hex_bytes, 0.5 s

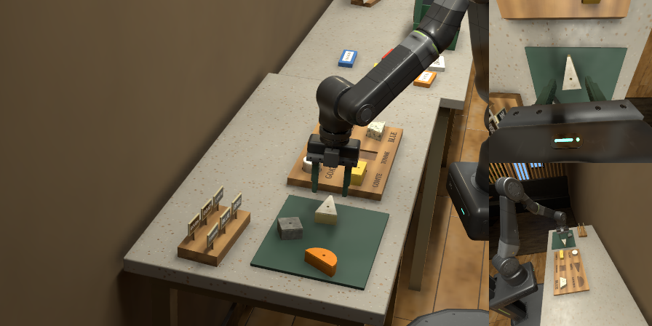R 217 913 1579, 0 100 0, 97 0 -22, 57. Base. Camera 991, 1 48 88, 100 -3 0

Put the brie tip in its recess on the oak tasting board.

8027FA9DF8008008007BD800800800
